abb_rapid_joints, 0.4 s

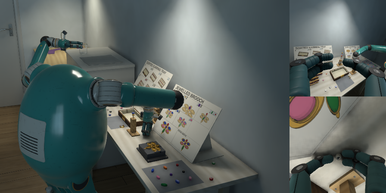R joints 74 44 -78 94 -105 76 47, 455 -127 -1, 1 0 -100, -95 -31 -1, 18, tips 0 -18 129, 12 17 130, -12 17 130. L joints 34 61 30 80 -56 88 -131, 470 410 436, 47 -88 -8, -88 -47 11, 21, tips 0 20 129, 12 -18 130, -12 -18 130. Torso joints 484. Base. Camera -928 -1116 846, 76 56 -34, 60 -80 2
T_ROB_R: MoveAbsJ [73.5,44.1,-78.1,93.6,-104.8,75.8,47.5], vmax, fine, tool0;
T_ROB_R: g_MoveTo 18.4;
T_ROB_R: Set_thumb [0.0,-18.1,129.3];
T_ROB_R: Set_index [11.5,17.4,130.1];
T_ROB_R: Set_middle [-11.5,17.2,130.0];
T_ROB_L: MoveAbsJ [34.4,60.8,29.5,79.6,-56.3,87.8,-130.8], vmax, fine, tool0;
T_ROB_L: g_MoveTo 20.7;
T_ROB_L: Set_thumb [0.0,19.7,129.3];
T_ROB_L: Set_index [11.5,-18.1,130.4];
T_ROB_L: Set_middle [-11.5,-18.1,130.4];
Set_torso [483.8];
Set_base [0.0,0.0,0.0];

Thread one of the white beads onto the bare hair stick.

T_ROB_R: MoveAbsJ [73.4,44.0,-78.2,93.4,-105.0,75.6,47.5], vmax, fine, tool0;
T_ROB_R: g_MoveTo 4.4;
T_ROB_R: Set_thumb [0.0,-11.1,129.3];
T_ROB_R: Set_index [11.5,10.0,130.3];
T_ROB_R: Set_middle [-11.5,9.9,130.2];
T_ROB_L: MoveAbsJ [34.6,60.9,29.5,79.5,-56.2,87.8,-130.8], vmax, fine, tool0;
T_ROB_L: g_MoveTo 20.6;
T_ROB_L: Set_thumb [0.0,19.9,129.4];
T_ROB_L: Set_index [11.5,-18.3,130.6];
T_ROB_L: Set_middle [-11.5,-18.3,130.6];
Set_base [-0.1,0.1,0.0];
